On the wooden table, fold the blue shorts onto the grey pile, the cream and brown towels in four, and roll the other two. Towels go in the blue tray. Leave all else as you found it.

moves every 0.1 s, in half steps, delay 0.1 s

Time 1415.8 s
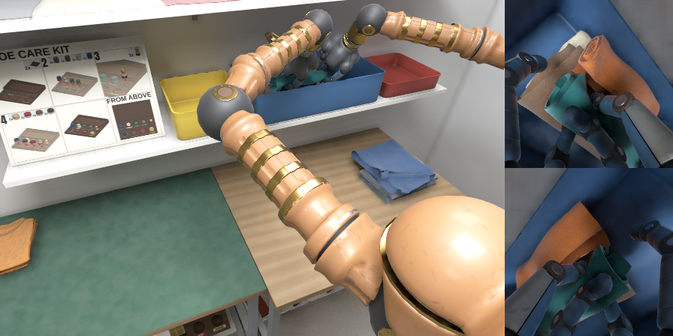C539 R564619529471578556529562428012t500488680i590500679m499519683r523500636e680579450 L531620516481578560471437572016t500513680i590500679m500478685r524499636e490580385

R500510497494500497500 L500510497494500497500
R500506497
L500500497
hold
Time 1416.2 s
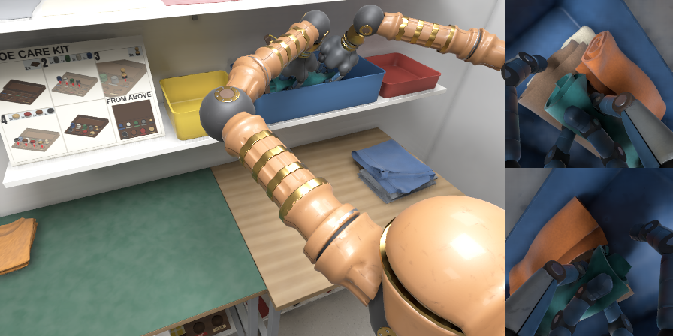C539 R564622529473580553530559426012t500488680i590500679m499519683r523500636e678580450 L531622516483580557470440574016t500513680i590500679m500478685r524499636e491581386

hold
hold
hold
R500502500499500499500 L499502499497500500500
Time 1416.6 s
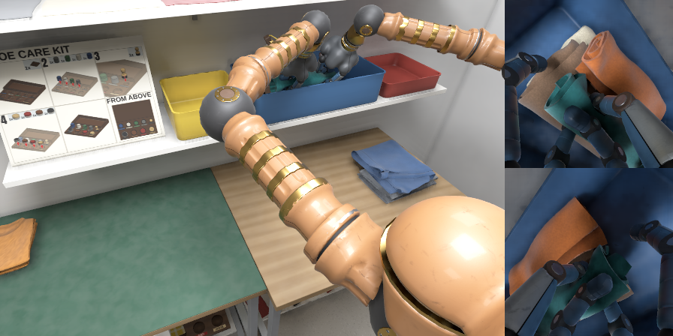C539 R564622529473580553530560426012t500488680i590500679m499519683r523500636e678580450 L531622516483580557470440574016t500513680i590500679m500478685r524499636e491581386

R499506501496500499500 L499506499496500499500
R499508501496500499500 L499510501496500499500
R500508500496500499500 L497508500496500499500
R500504497 L499504499
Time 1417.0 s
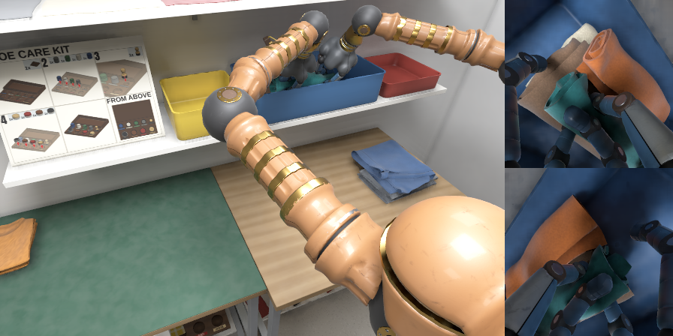C539 R564624530473582551531557424012t500488680i590500679m499519683r523500636e677581450 L531624517483582555469443576016t500513680i590500679m500478685r524499636e492581387

hold
hold
hold
R500502500499500499500 L499504499
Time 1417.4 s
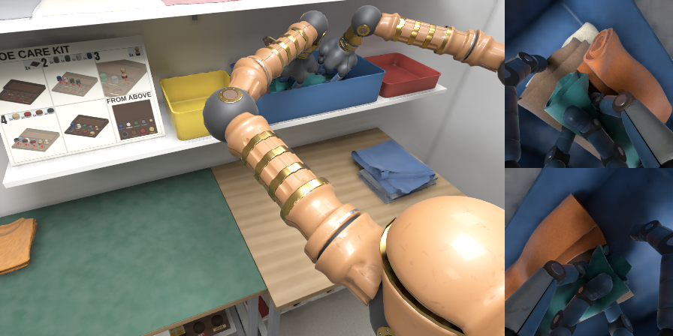C539 R564624530474582550531557424012t500488680i590500679m499519683r523500636e676582451 L531624517484582555469443576016t500513680i590500679m500478685r524499636e492582387

R499506501 L499508499499500499500
R500508500499500499500 L497508500496500499500
R500506500499500499500 L497508500
Lm500514494
